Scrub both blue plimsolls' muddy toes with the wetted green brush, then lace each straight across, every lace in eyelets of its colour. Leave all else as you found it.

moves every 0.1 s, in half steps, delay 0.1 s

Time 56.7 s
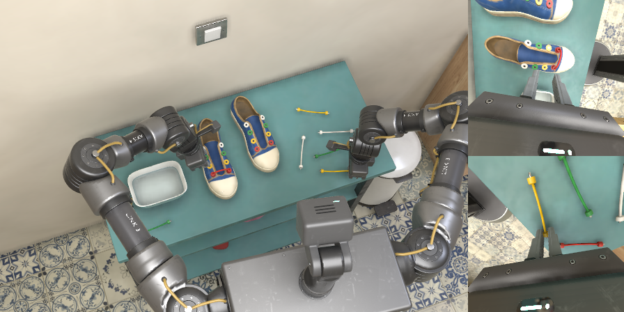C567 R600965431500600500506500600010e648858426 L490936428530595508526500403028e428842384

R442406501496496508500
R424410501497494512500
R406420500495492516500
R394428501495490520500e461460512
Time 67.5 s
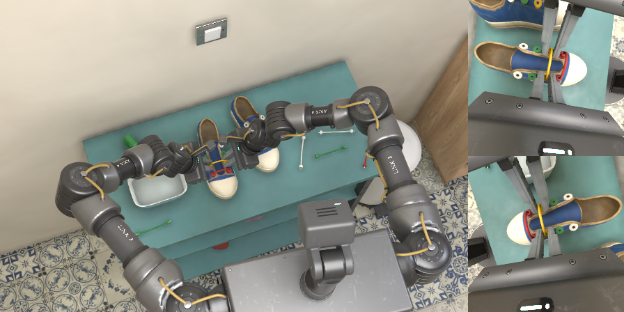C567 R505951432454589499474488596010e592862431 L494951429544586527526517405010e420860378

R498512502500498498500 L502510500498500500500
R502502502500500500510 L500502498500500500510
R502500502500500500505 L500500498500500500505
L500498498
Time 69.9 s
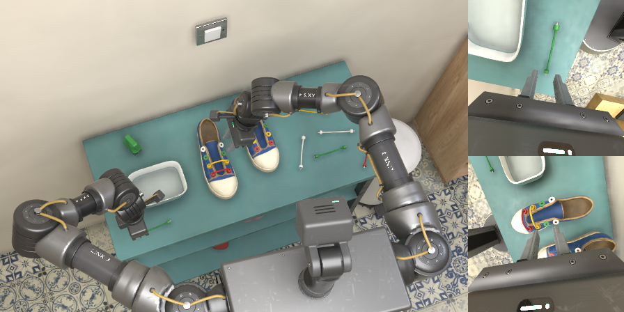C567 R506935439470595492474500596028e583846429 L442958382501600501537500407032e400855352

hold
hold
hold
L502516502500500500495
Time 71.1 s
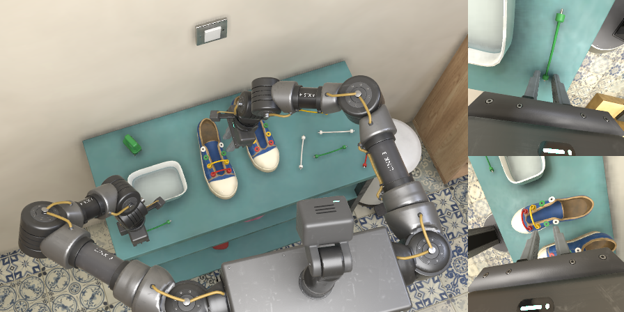C567 R506935439470595492474500596028e583846429 L442968382500600500538500407024e402862354

L500500500500500500476
hold
hold
hold
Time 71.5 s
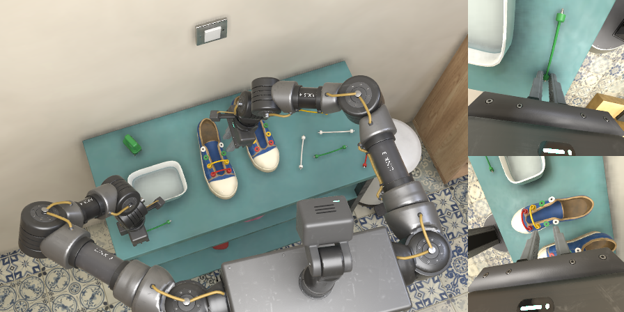C567 R506935439470595492474500596028e583846429 L442968382500600500538500407011e402862354

L502488500
L506470502
L514444507e500462508
L521420513500500498500e500448508
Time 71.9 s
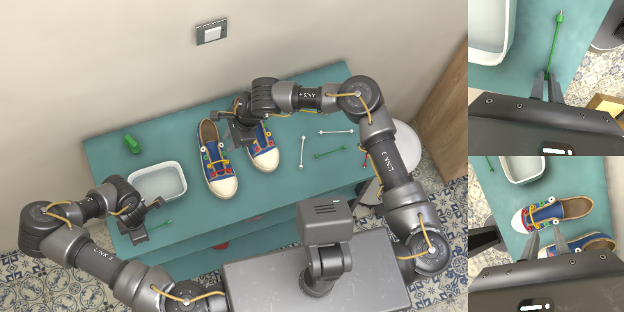C567 R506935439470595492474500596028e583846429 L443966382500600500538500407010e401861354

L529406521500500494500e504440510
L538398532502502490500e504438506
L546400544503504486500e506438508
L553402554505504482500
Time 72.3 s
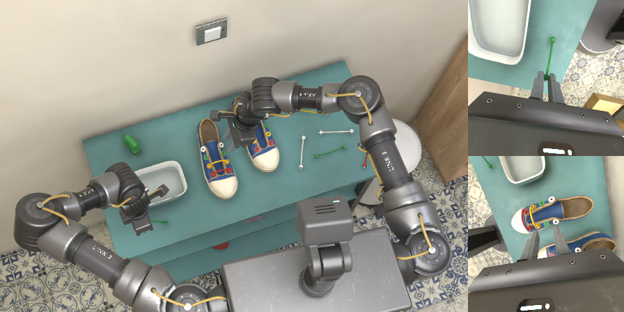C567 R506935439470595492474500596028e583846429 L449947387505600502537500407010e402847355

L557404561505504480500
L559408563507504478500
L561408565507504476500
L561414567507504476500
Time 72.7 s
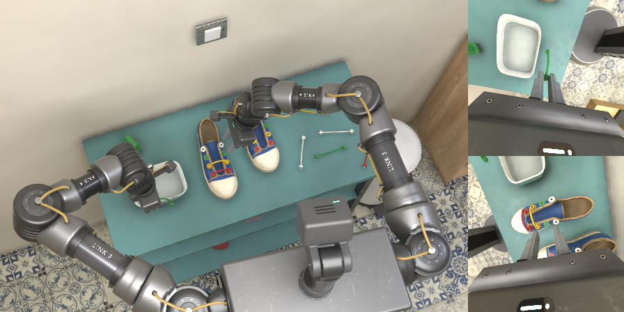C567 R506935439470595492474500596028e583846429 L458930397516599505535499406010e404840357

L568426575509506474500
L576448583511506469500e523492531
L582472590511506467500
L586496594513504467500
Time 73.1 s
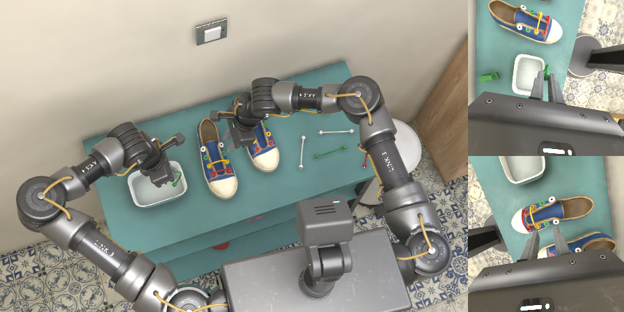C567 R506935439470595492474500596028e583846429 L471916411533594509531498405010e407836361

L582512590513504467500
L574520581513504471500
L557518565509504476500
L542514546507502484500
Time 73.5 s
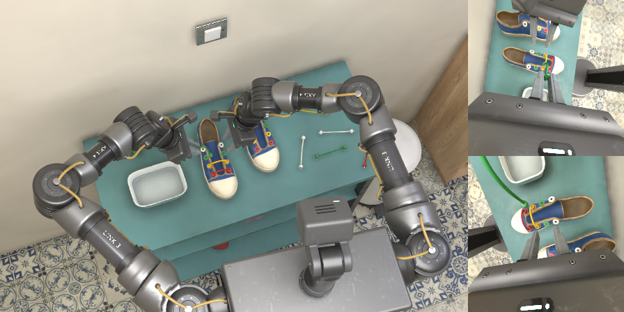C567 R506935439470595492474500596028e583846429 L487916429552584514527499404010e413843370

L527508529506500490500
hold
L504500504
hold
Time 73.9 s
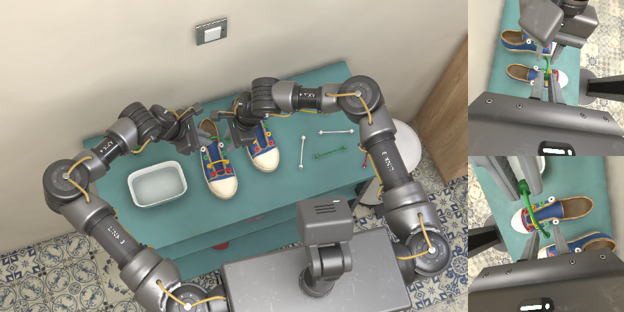C567 R506935439470595492474500596028e583846429 L493918435559579516526500404010e416848374

hold
hold
hold
hold
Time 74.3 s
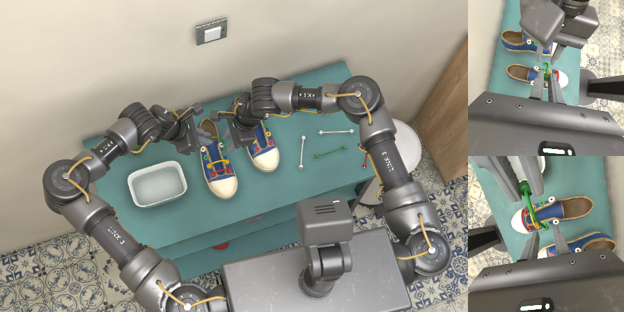C567 R506935439470595492474500596028e583846429 L493918435559579517527500404010e416848374

hold
hold
hold
hold
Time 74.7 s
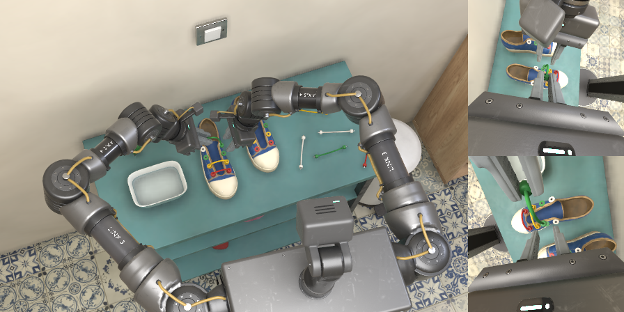C567 R506935439470595492474500596028e583846429 L493918435559579517527500404010e416848374

hold
hold
hold
R488500497498500500496
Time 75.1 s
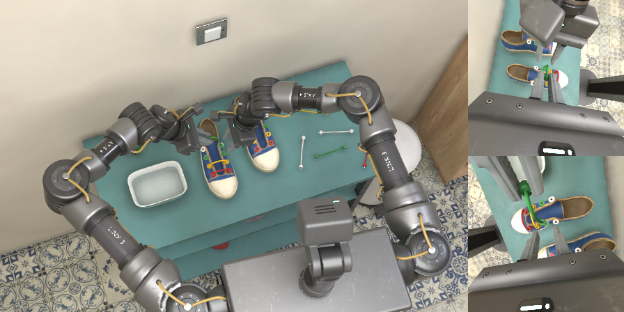C567 R506935439470595492474500596028e583846429 L493918435559579517527500404010e416848374

R478498491498500500494 L500500500
R471498489496498498500
R474498491
R484500495498500500500
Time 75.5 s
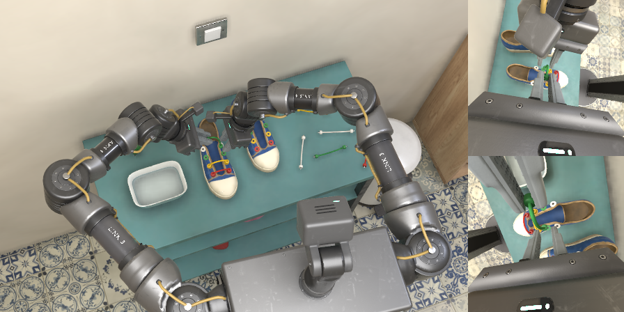C567 R503935438470595491473501596022e580846428 L493918435559579517527500404010e416848374

hold
hold
hold
R500498500500500500478
